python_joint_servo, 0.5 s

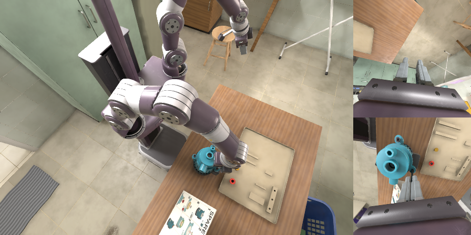R joints -9 28 26 86 0 40 75, 480 -119 271, 0 0 -100, 91 41 0, 5. L joints 42 -4 11 127 -1 19 -20, 328 430 420, 32 30 -90, -38 91 16, 24. Torso joints 812. Base. Camera 395 -318 1004, -25 37 -89, 86 51 -3
right.servo_j([-0.164, 0.490, 0.459, 1.493, -0.005, 0.697, 1.316])
right.gripper.move(0.005)
left.servo_j([0.728, -0.067, 0.191, 2.222, -0.017, 0.340, -0.349])
left.gripper.move(0.024)
torso.move(0.812)
base.move(0.000, 0.000, 0.000)

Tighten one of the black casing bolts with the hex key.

right.servo_j([-0.161, 0.502, 0.456, 1.482, 0.003, 0.702, 2.502])
right.gripper.move(0.000)
left.servo_j([0.727, -0.066, 0.191, 2.222, -0.018, 0.341, -0.346])
base.move(0.000, 0.000, 0.001)
